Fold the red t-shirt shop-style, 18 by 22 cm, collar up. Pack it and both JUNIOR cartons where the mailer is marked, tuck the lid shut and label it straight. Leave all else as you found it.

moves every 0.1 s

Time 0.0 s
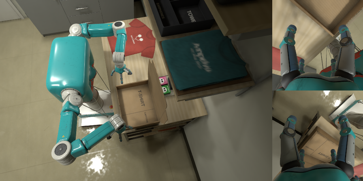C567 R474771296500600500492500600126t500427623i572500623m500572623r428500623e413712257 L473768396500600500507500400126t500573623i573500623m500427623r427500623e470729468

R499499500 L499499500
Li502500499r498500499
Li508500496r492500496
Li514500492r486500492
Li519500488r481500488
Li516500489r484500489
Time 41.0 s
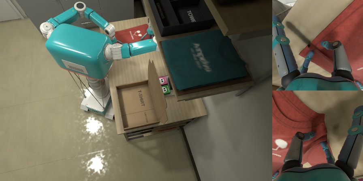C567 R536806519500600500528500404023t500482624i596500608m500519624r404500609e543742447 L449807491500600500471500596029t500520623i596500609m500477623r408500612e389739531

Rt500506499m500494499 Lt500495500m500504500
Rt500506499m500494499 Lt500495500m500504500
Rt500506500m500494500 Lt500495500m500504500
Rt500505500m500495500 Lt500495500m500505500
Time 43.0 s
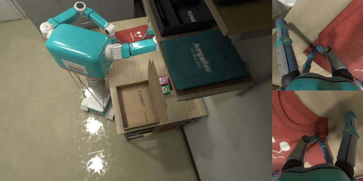C567 R536806519500600500528500404001t500494623i584500618m500509624r414500617e543742447 L449807491501600500471500596000t500503624i589500614m500489624r413500616e389739531

Ri494500503 Li495500504
Ri495500503 Lr506500503
Ri496500502 Li496500502
Lt500475481i498500501r504500502
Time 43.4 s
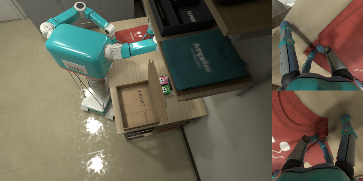C567 R536806519500600500528500404001t500494623i577500621m500509624r414500617e543742447 L449807491501600500471500596000t500503624i584500618m500489624r419500619e389739531

Lr504500502
Li497500501r505500502
Lr504500502
hold
Li496500502
hold
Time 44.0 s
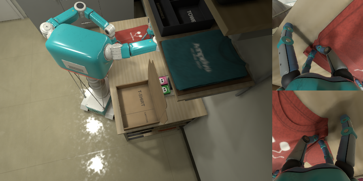C567 R536806519500600500528500404001t500494623i575500622m500509624r414500617e543742447 L449807491501600500472500596000t500503624i579500620m500489624r424500622e389739531

hold
Li498500501
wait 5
R500500500 L499501500
R499498501 L499499501
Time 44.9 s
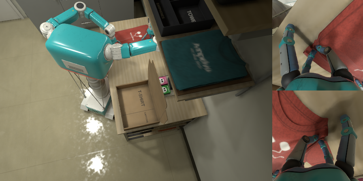C567 R536806519500600500528500404001t500494623i575500622m500509624r414500617e543742447 L449807491501600500472500596000t500503624i576500622m500489624r424500622e389739531

R499494503 L498495503
R498490505 L498491506
R498486508 L497487508
R497484509 L496484509
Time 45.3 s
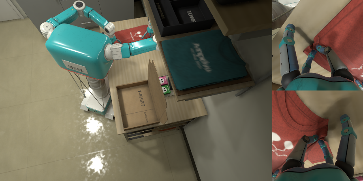C567 R536803521500600500528500404001t500494623i575500622m500509623r415500617e542741449 L448804494500600500472500596000t500503624i576500622m500489624r424500622e387737532

R496482511 L496481510
R496480512 L496480512
R497479513 L495480513
R496480513 L495481513
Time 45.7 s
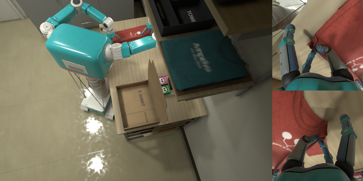C567 R534795526500600500528500404001t500494623i575500622m500509623r415500617e540739454 L447796499500600500471500596000t500503624i576500622m500489624r424500622e383733535

R496482513501500501500 L495482512
R496483513503500501500 L495483513
R496483513504500501500 L496483513
R496483513504500501500 L495483513
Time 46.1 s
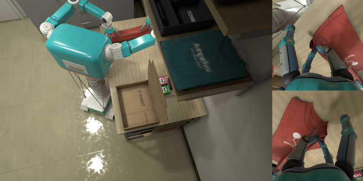C567 R533788532499600503528504404001t500494623i575500622m500509623r415500617e539737458 L445788505500600500472501596000t500503624i576500622m500489624r424500622e379729538

R496483513504500501500 L495484513
R496483513503500501500 L495484513
R496484513503500501500m500467473 L495484514
R496485514504500501500 L495485514
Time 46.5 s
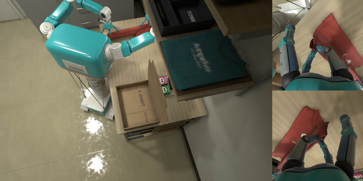C567 R531781539497600508528509405001t500494623i575500622m500509623r415500617e537735462 L443782511500600500472500596000t500503624i576500622m500489624r424500622e375725540

R495485514504500501500 L495485514
R496485514504501501500 L495485514
R495486514504501501500 L495486514
R495486514504500500500 L495487514
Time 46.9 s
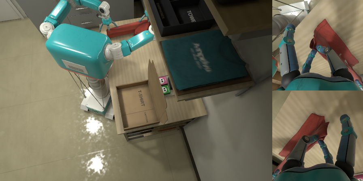C567 R529776544496599513528514405001t500494623i575500622m500509623r415500617e535733466 L441777517501600500472501596000t500503624i576500622m500489624r424500622e371722542

R496486514503500500500 L495487514
R495487515 L494487515
R495487516 L494488516501500501500
R495488516 L494489516
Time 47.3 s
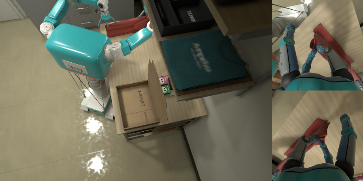C567 R527771551495599516528517405001t500494624i575500622m500509623r415500617e530731472 L439771524500600500472500596000t500503624i576500622m500489624r424500622e368720543

R495489515 L495489515500500500500
R495491513 L495490513
R496492511 L496493510
R498493508 L497494508
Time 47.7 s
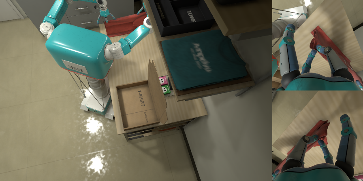C567 R525767558495599516528517405001t500494624i575500622m500509623r415500617e525729479 L437768530500600500472500596000t500503624i576500622m500489624r424500622e365719544

R498495505 L498495505
R499497503 L499497502
L499498500
R500498499
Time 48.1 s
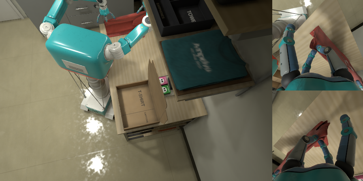C567 R525766560495599516528517405001t500494624i575500622m500509623r415500617e523728481 L436767533500600500472500596000t500503624i576500622m500489624r424500622e364718544

hold
hold
hold
hold
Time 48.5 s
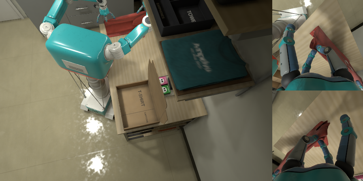C567 R525766560495599516528517405001t500494624i575500622m500509623r415500617e523728480 L436766533500600500472500596000t500503624i576500622m500489624r424500622e364718544

hold
hold
hold
hold
hold
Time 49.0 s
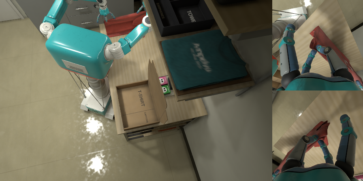C567 R525766560495599516528517405001t500494624i575500622m500509623r415500617e523728480 L436767533500600500472500596000t500503624i576500622m500489624r424500622e364718544

hold
R500499499 L500499499
R500501498 L500501498
R500503497 L500503497
R501504496 L501504496
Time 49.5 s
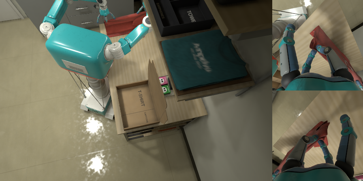C567 R525767560495599516528517405001t500494624i575500622m500509623r415500617e524729480 L436767532500600500472500596000t500503624i576500622m500489624r424500622e364719544

R501505495 L501506495
R501507494 L501508493
R501508492 L501509492
R502508492 L502508492
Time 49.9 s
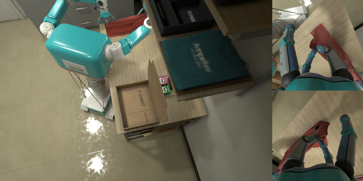C567 R525771557495599516528517405001t500494624i575500622m500509623r415500617e526731477 L437771530500600500472500596000t500503624i576500622m500489624r424500622e365721544

R502508492 L502507492
R502507491 L502507491
R502507491 L502508491
R502507491 L502507491
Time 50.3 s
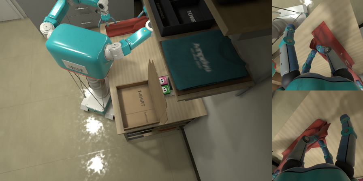C567 R526775554495599516528517405001t500494624i575500622m500509623r415500617e530733473 L438775527500600500472500596000t500503624i576500622m500489624r424500622e367722544

R502507491 L502507491
R502507490 L502507490
R503507490 L502507490
R503506490 L503507490
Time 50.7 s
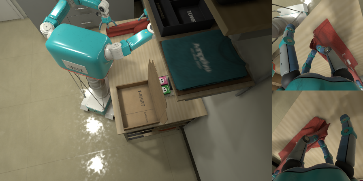C567 R528778550495599517528517405001t500494624i575500622m500509623r415500617e532735469 L439779523500600500472500596000t500503624i576500622m500489624r424500622e369724543

R503506490 L502507490
R502506490 L502506490
R502507490 L502506490
R503507490 L503507490
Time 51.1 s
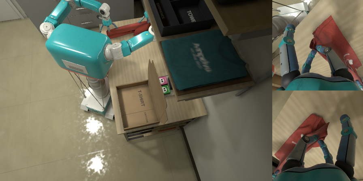C567 R529782546495599517528517405001t500494624i575500622m500509623r415500617e535736465 L440782519500600500472500596000t500503624i576500622m500489624r424500622e371726542

R502506490 L503507490
R502506490 L502506490
R502506490 L502506490
R503507490 L502507490
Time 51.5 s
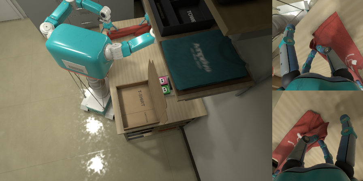C567 R530785542495599517528517405001t500494624i575500622m500509623r415500617e537738461 L442786515500600500472500596000t500503624i576500622m500489624r424500622e373728541

R503507491 L502507491
R502507491 L502507491
R502507491 L502508491
R503507490 L502508491
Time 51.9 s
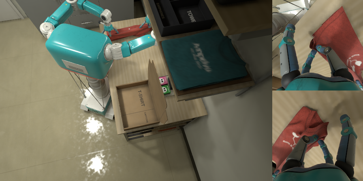C567 R531789539495599516528517405001t500494624i575500622m500509623r415500617e539739457 L442789512500600500472500596000t500503624i576500622m500489624r424500622e376730540

R502507491 L502507491
R502507491 L503507490
R502507491 L503507490
R502508490 L502507491
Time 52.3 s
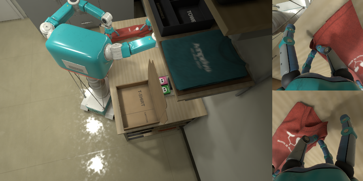C567 R532793535495599516528517405001t500494624i575500622m500509623r415500617e541740454 L444794507500600500472500596000t500503624i576500622m500489624r424500622e378732539

R502508491 L502507491
R503507491 L502508491
R503507491e503498491 L502508491
R502507491 L502507491
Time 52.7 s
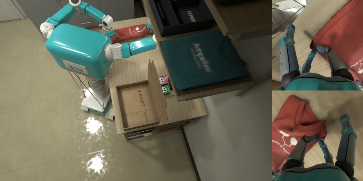C567 R533797531495599516528517405001t500494624i575500622m500509623r415500617e542740450 L445798504500600500472500596000t500503624i576500622m500489624r424500622e381734537

R502507492 L502507492
R501508491 L502508492
R502508491 L502508491
R502507492 L502507492
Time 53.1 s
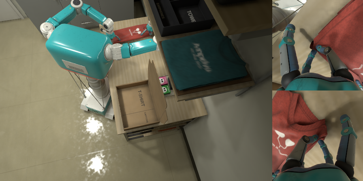C567 R534801528495599516527517405001t500494624i575500622m500509623r415500617e543741447 L446801500500600500472500596000t500503624i576500622m500489624r424500622e383736536

R502505494 L501506493
R501504494 L501504494
R501503496 L501502496
R500501497 L500501498
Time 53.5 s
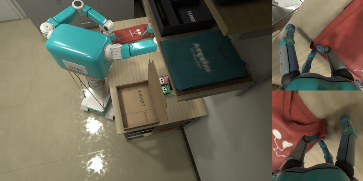C567 R535804526495599516528517405001t500494624i575500622m500509623r415500617e543741445 L447804498500600500472500596000t500503624i576500622m500489624r424500622e384738535

hold
L500499499
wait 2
R501499498 L500499498
R501499497
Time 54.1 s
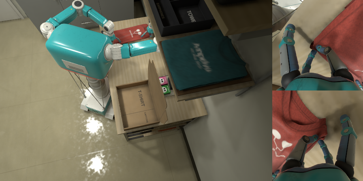C567 R535804525495599516528517405001t500494624i575500622m500509623r415500617e543741444 L447804498500600500472500596000t500503624i576500622m500489624r424500622e385738534

R501499495 L500500497
R501499494 L500500497
R501500495 L500500497
R501500496
